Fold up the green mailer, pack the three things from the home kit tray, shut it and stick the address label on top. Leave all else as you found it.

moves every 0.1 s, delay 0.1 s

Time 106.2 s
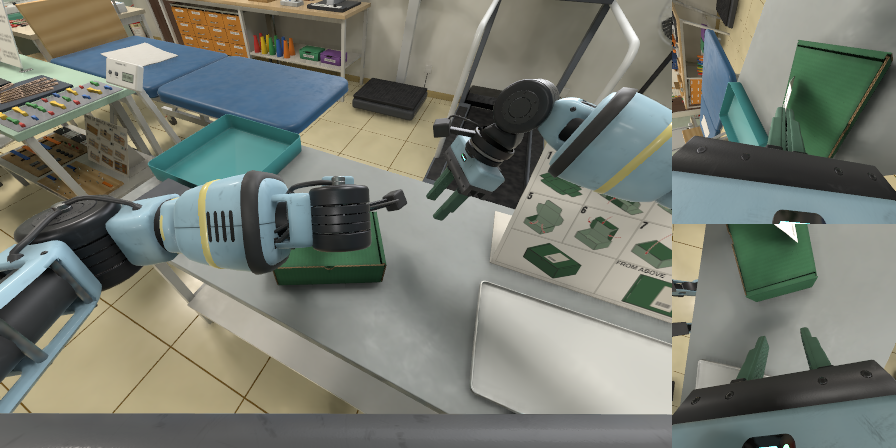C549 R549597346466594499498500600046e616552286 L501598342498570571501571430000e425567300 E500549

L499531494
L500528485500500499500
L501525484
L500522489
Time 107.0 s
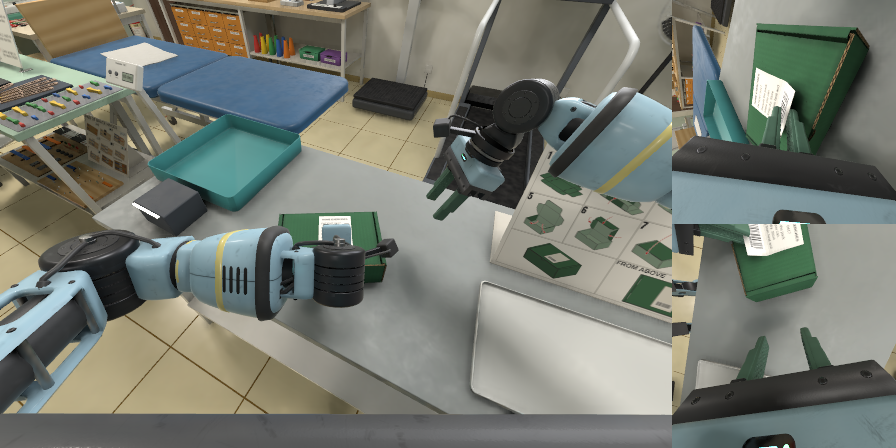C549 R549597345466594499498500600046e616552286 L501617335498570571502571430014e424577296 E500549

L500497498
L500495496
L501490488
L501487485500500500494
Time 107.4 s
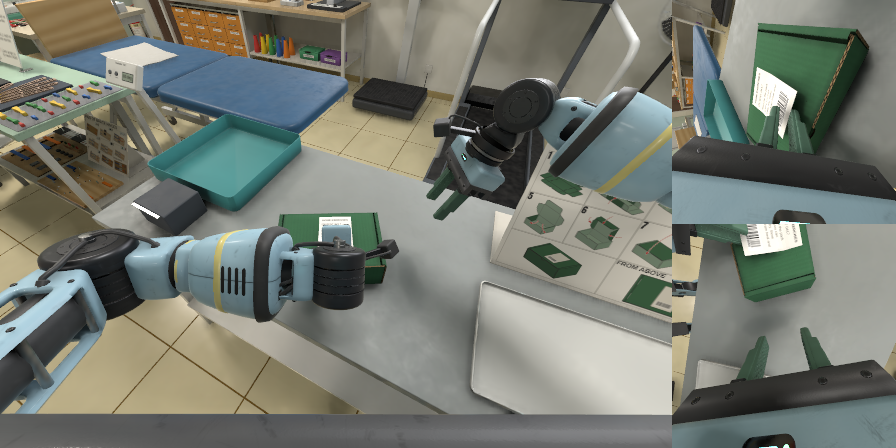C549 R549597345466594499498500600046e616552286 L501615333498570571502571430014e424577296 E500549

L500494510
L499504542500499501490
L497509558
L498510555e504492504
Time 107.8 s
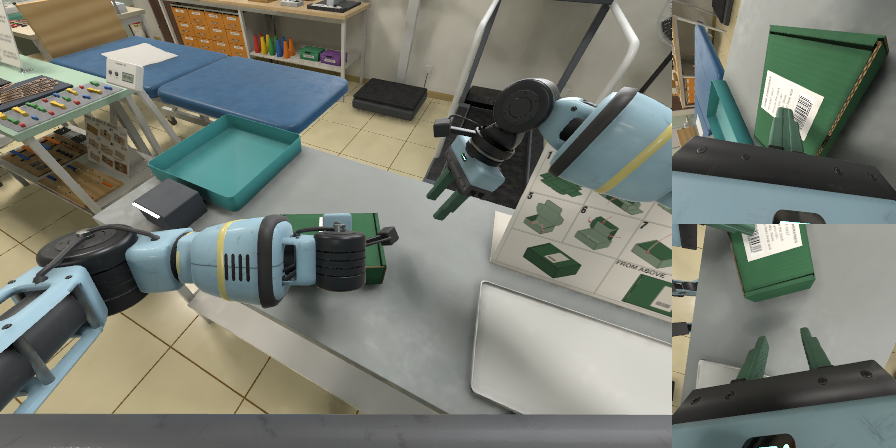C549 R549597345466594499498500600046e616552286 L501614342497570571502571430000e425576297 E500549

L499512534500501499500
L500514512
L500511501
L499503500
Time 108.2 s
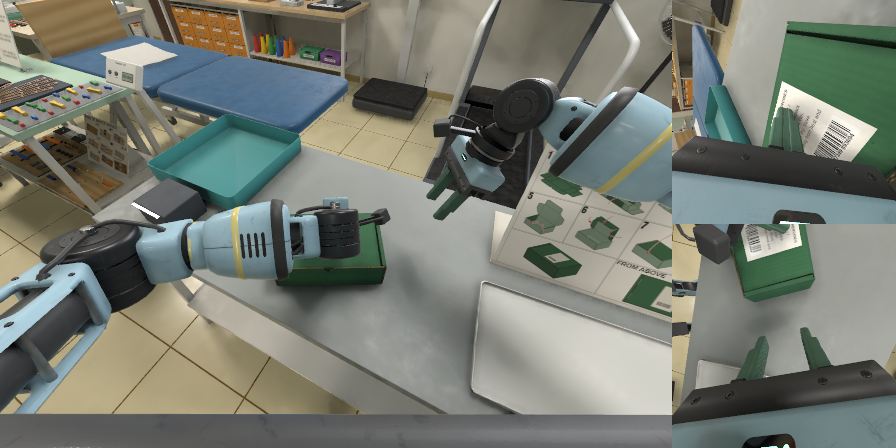C549 R549597345466594499498500600046e616552286 L501619354498571571502571430000e426575298 E500549

L499497499
L500491495
L500491483
L501498473
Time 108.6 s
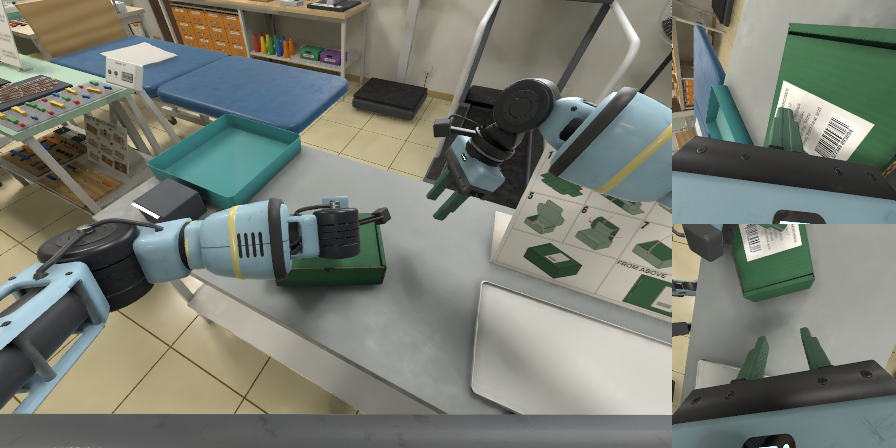C549 R549597345466594499498500600046e616552286 L501617353498570571502571430000e426574297 E500549

L500508479
L500513491
L500510498
L501502500
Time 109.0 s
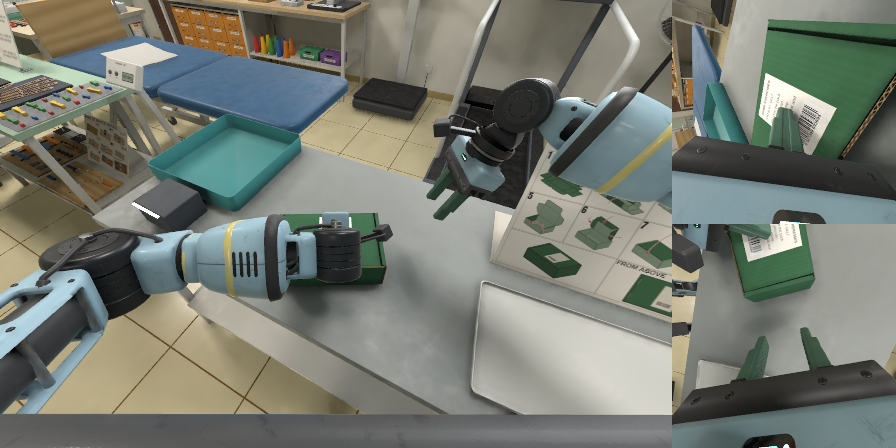C549 R549597345466594499498500600046e616552286 L501619346498570571502571430000e425577296 E500549

L500496499
L501490495
L501491483
L501499473e500502499
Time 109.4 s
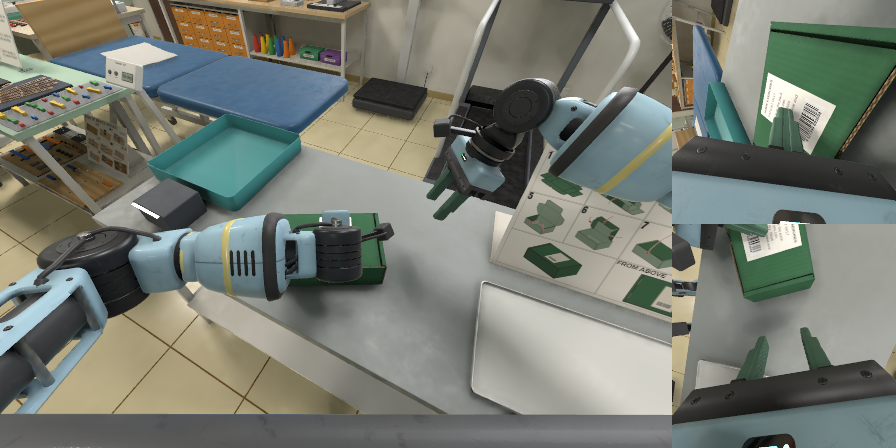C549 R549597345466594499498500600046e616552286 L501617344498570571502571430000e425576296 E500549

L500508479
L500512492
L500511498
L501503499
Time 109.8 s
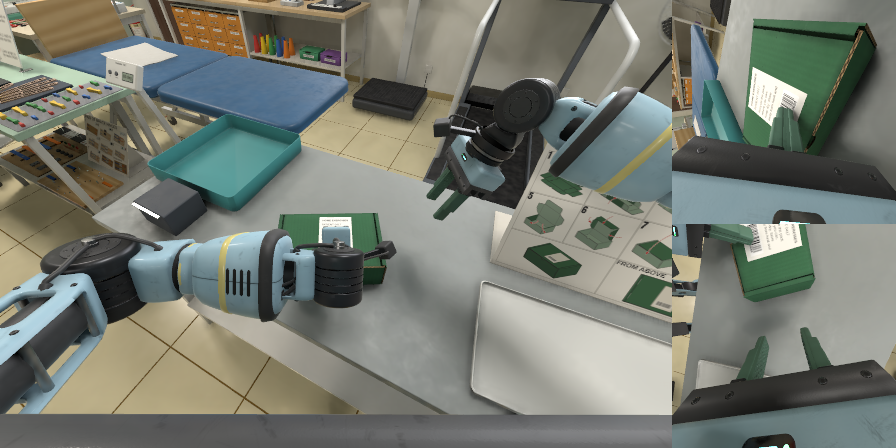C549 R549597345466594499498500600046e616552286 L501620337498570571502571430000e424578296 E500549

L501496498
L500487495499500500520
L494476489
L488471481500500500538
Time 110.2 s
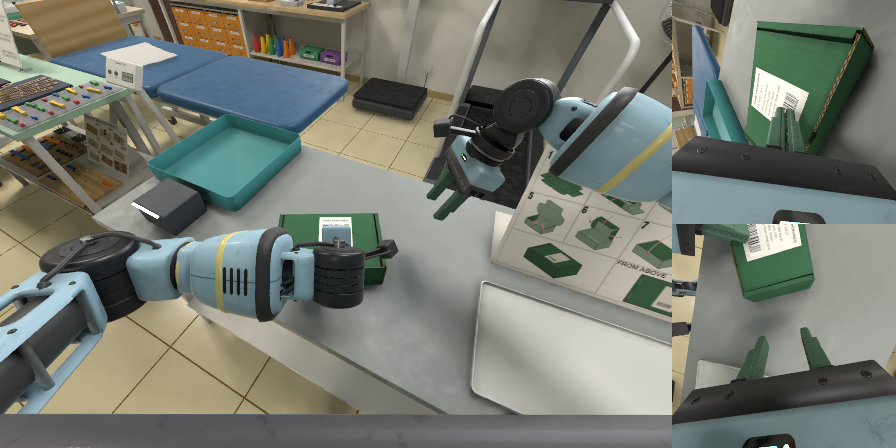C549 R549597345466594499498500600046e616552286 L501616335498571571502571429009e424578296 E500549

L485469477
L485469477500499500529e490487503
L485469477
L486472478e493483504
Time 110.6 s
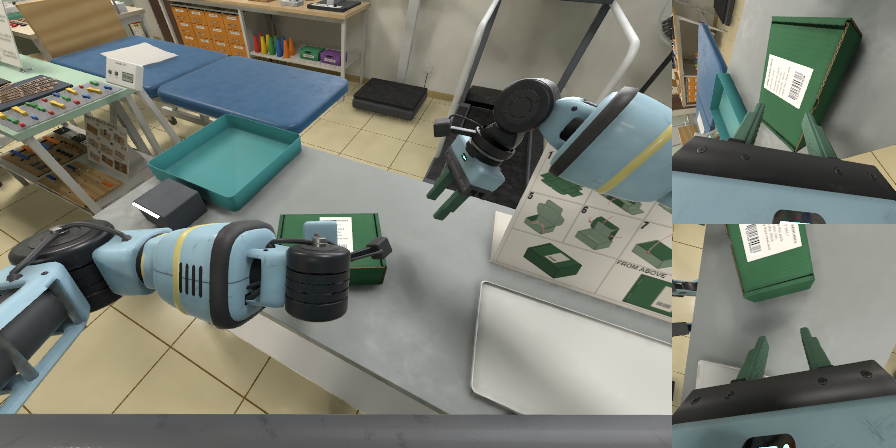C549 R549597345466594499498500600046e616552286 L494601324498570571502571430060e419572297 E500549

L491482486e496486504
hold
L500500500499500501500
L500500501
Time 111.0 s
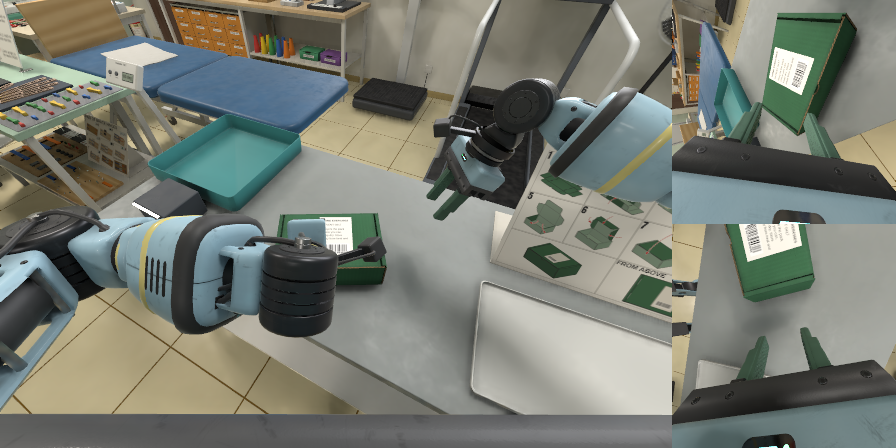C549 R549597345466594499498500600046e616552286 L491596320498571571502571429060e418569298 E500549

L500500501500500500500
hold
hold
hold
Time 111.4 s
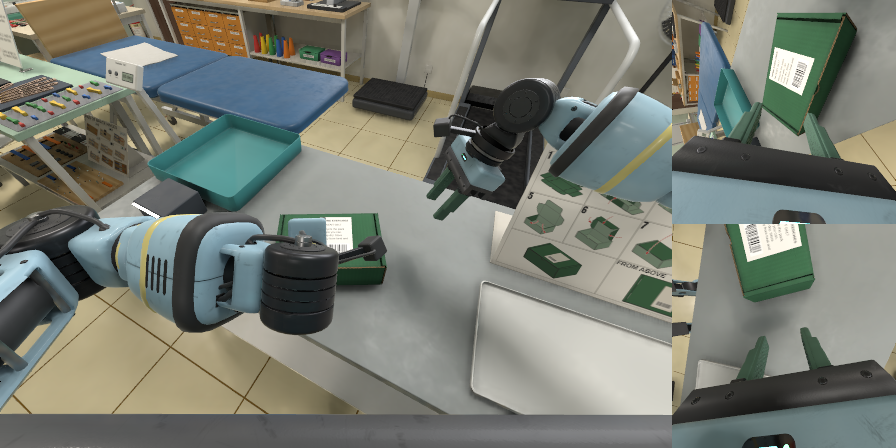C549 R549597345466594499498500600046e616552286 L491596320498571571502571429060e418568298 E500549

hold
hold
hold
hold
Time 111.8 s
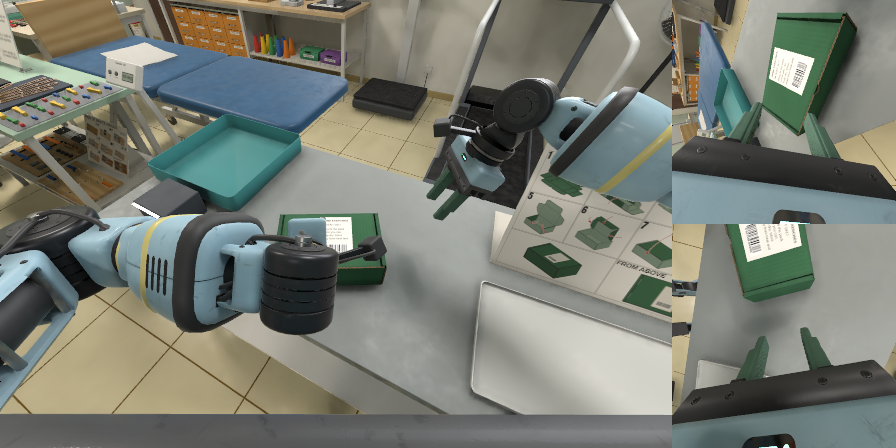C549 R549597345466594499498500600046e616552286 L491596320498571571502571429060e418568298 E500549

done
